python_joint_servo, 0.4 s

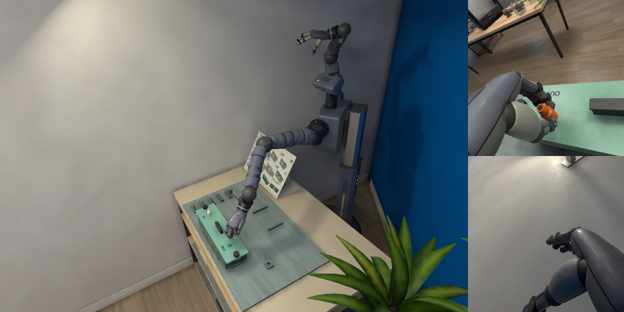R joints 163 12 -53 73 87 -104 35, 222 9 825, 68 7 -73, 59 54 60, 96, tips 15 -12 123, 21 106 124, 4 106 125, -13 107 122, -28 104 102. L joints 103 52 112 60 -79 -30 -37, 241 907 138, 16 11 -98, 2 -99 -11, 12, tips 15 -33 124, 23 -59 125, 6 -60 125, -10 -41 57, -21 -41 52. Torso joints 693. Base. Camera -393 1673 1219, 50 -68 -53, -84 -54 -10
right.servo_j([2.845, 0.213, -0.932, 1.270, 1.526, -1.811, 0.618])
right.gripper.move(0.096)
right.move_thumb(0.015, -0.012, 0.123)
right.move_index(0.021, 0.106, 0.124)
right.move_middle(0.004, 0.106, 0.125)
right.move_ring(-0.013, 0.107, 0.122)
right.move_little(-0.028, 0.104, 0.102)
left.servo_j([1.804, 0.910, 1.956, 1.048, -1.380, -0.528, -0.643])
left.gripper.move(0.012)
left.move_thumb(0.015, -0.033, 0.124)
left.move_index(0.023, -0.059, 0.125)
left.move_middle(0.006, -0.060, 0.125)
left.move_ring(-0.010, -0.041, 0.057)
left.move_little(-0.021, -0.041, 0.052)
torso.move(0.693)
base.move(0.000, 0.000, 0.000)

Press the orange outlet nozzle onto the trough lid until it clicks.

right.servo_j([2.843, 0.215, -0.933, 1.271, 1.526, -1.811, 0.618])
left.servo_j([1.682, 1.033, 1.973, 0.800, -1.495, -0.563, -0.424])
left.gripper.move(0.001)
left.move_thumb(0.018, -0.058, 0.114)
left.move_index(0.021, -0.047, 0.120)
left.move_middle(0.005, -0.049, 0.120)
left.move_ring(-0.010, -0.042, 0.056)
